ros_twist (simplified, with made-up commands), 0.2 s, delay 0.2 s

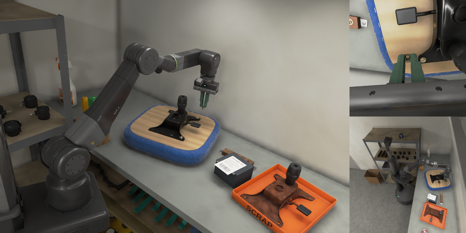R 728 179 1128, 0 -1 -100, -59 81 -1, 9. Base. Camera -21 -822 1711, 45 76 -47, 88 -46 9

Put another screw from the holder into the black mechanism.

twist: {linear: {x: -0.072, y: 0.209, z: 0.078}, angular: {x: -0.02, y: -0.01, z: 0.58}}
gripper: {position: 0.007}
cmd_vel: {linear: {x: 0.000, y: 0.000}, angular: {z: 0.00}}
